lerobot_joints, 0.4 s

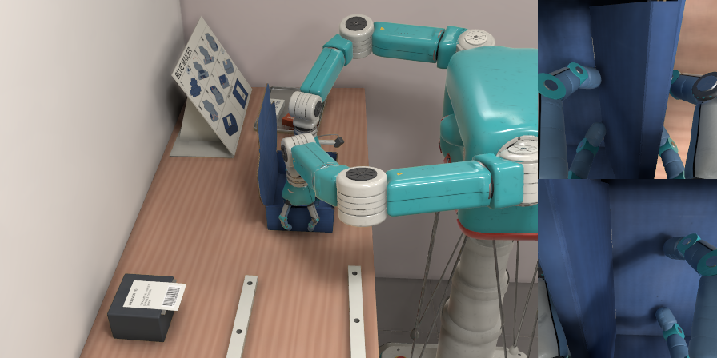R joints 87 40 -90 91 92 -74 24, 476 -132 906, 0 -3 -100, 72 69 -2, 81, tips 0 -47 123, 47 0 123, 0 48 123, -47 0 124. L joints 86 35 -84 86 93 -73 22, 480 77 917, 0 -8 -100, -69 72 -6, 61, tips 0 37 123, 37 0 123, 0 -37 123, -37 0 123. Torso joints 461. Base. Camera 411 1330 1928, 9 -81 -58, -100 -8 -4
{"right_j1.pos": 87.1, "right_j2.pos": 39.6, "right_j3.pos": -89.7, "right_j4.pos": 90.8, "right_j5.pos": 91.9, "right_j6.pos": -74.5, "right_j7.pos": 24.4, "right_grip.pos": 65, "right_thumb_x.pos": 0.0, "right_thumb_y.pos": -46.7, "right_thumb_z.pos": 122.7, "right_index_x.pos": 46.6, "right_index_y.pos": 0.0, "right_index_z.pos": 123.1, "right_middle_x.pos": 0.0, "right_middle_y.pos": 48.1, "right_middle_z.pos": 123.3, "right_ring_x.pos": -47.1, "right_ring_y.pos": 0.0, "right_ring_z.pos": 123.6, "left_j1.pos": 85.9, "left_j2.pos": 34.6, "left_j3.pos": -84.4, "left_j4.pos": 86.4, "left_j5.pos": 92.7, "left_j6.pos": -73.4, "left_j7.pos": 21.5, "left_grip.pos": 48, "left_thumb_x.pos": 0.0, "left_thumb_y.pos": 37.0, "left_thumb_z.pos": 123.0, "left_index_x.pos": 36.7, "left_index_y.pos": 0.0, "left_index_z.pos": 122.8, "left_middle_x.pos": 0.0, "left_middle_y.pos": -37.3, "left_middle_z.pos": 123.3, "left_ring_x.pos": -37.1, "left_ring_y.pos": 0.0, "left_ring_z.pos": 123.3, "t1.pos": 460.6, "forward.pos": 0.0, "left.pos": 0.0, "turn_left.pos": 0.0}

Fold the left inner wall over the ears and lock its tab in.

{"right_j1.pos": 86.9, "right_j2.pos": 38.6, "right_j3.pos": -90.6, "right_j4.pos": 90.2, "right_j5.pos": 91.1, "right_j6.pos": -74.6, "right_j7.pos": 25.0, "right_grip.pos": 63, "right_thumb_x.pos": 0.0, "right_thumb_y.pos": -46.7, "right_thumb_z.pos": 122.7, "right_index_x.pos": 48.5, "right_index_y.pos": 0.0, "right_index_z.pos": 124.2, "right_middle_x.pos": 0.0, "right_middle_y.pos": 46.1, "right_middle_z.pos": 123.2, "right_ring_x.pos": -46.0, "right_ring_y.pos": 0.0, "right_ring_z.pos": 122.6, "left_j1.pos": 82.4, "left_j2.pos": 39.0, "left_j3.pos": -81.5, "left_j4.pos": 89.2, "left_j5.pos": 93.6, "left_j6.pos": -68.7, "left_j7.pos": 18.5, "left_grip.pos": 37, "left_thumb_x.pos": 0.0, "left_thumb_y.pos": 26.7, "left_thumb_z.pos": 122.7, "left_index_x.pos": 32.1, "left_index_y.pos": 0.0, "left_index_z.pos": 122.6, "left_middle_x.pos": 0.0, "left_middle_y.pos": -32.0, "left_middle_z.pos": 122.3, "left_ring_x.pos": -25.6, "left_ring_y.pos": 0.0, "left_ring_z.pos": 122.4, "t1.pos": 460.2, "forward.pos": 0.0, "left.pos": 0.0, "turn_left.pos": 0.0}
